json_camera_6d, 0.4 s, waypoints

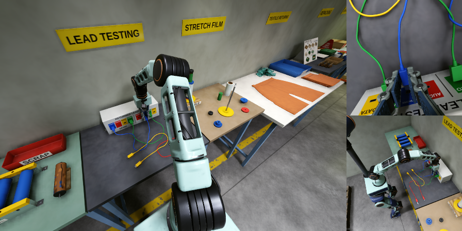R -191 12 889, -2 71 70, -86 35 -37, 15. Base. Camera 683, 0 -73 -68
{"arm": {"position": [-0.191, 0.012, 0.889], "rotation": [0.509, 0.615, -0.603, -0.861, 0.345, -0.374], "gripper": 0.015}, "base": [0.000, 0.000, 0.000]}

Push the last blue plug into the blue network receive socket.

{"arm": {"position": [-0.199, 0.003, 0.900], "rotation": [0.509, 0.615, -0.602, -0.860, 0.347, -0.373], "gripper": 0.000}, "base": [0.000, 0.000, 0.000]}
